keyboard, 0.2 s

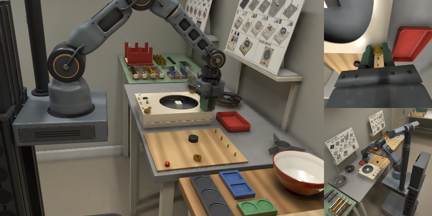R 194 427 1027, 0 100 0, 91 0 42, 24. Base. Camera 501, 2 40 92, 100 -5 0

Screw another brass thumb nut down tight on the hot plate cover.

> e7 x24
